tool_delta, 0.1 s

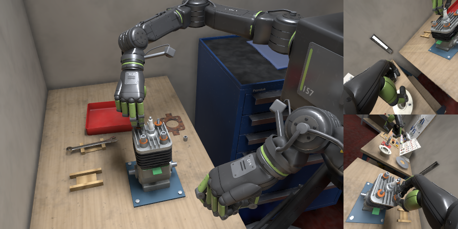R -93 504 687, 0 99 -13, -1 -13 -99, 5, tips 13 37 124, 24 57 125, 6 56 125, -10 40 63, -21 39 57. L 100 473 370, 0 100 0, 100 0 -1, 18, tips 17 -23 106, 17 -70 108, 6 -44 74, -10 -40 66, -21 -39 60. Base. Camera 706, 0 57 82, 100 0 0

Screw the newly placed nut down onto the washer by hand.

R501501499504496534495t505514496i498492497m500495498r500500497l501500499 L500500500500500500501t500501500i500500500m500500500r500500500l500500500 B500500500
